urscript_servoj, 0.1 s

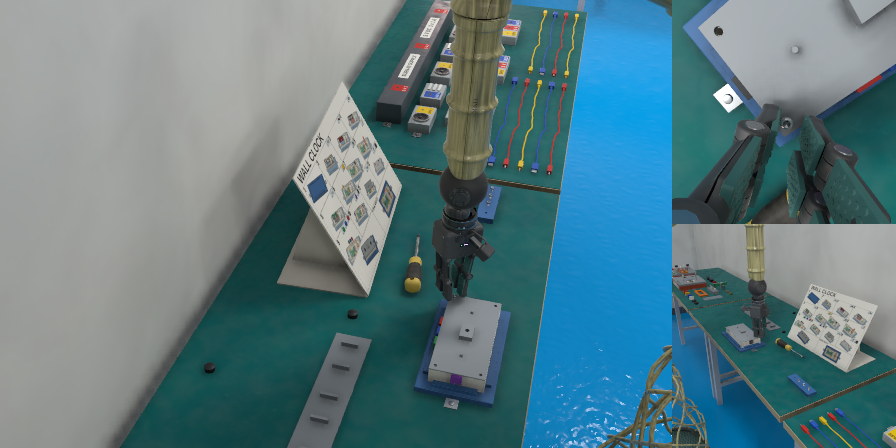R joints 119 -12 6 118 -164 -1 -127, 567 -105 70, 1 -1 -100, 82 57 0, 18. Torso joints 823. Base. Camera 480 1161 1105, 20 -79 -58, -97 -25 0
servoj([2.0703, -0.2165, 0.1065, 2.0669, -2.8633, -0.0160, -2.2179])
rq_move(214)
set_torso([0.823])
set_base([0.000, 0.000, 0.0000])

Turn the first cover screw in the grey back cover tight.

servoj([2.0729, -0.2115, 0.1081, 2.0765, -2.6835, -0.0187, -2.0504])
set_base([0.000, 0.000, -0.0004])
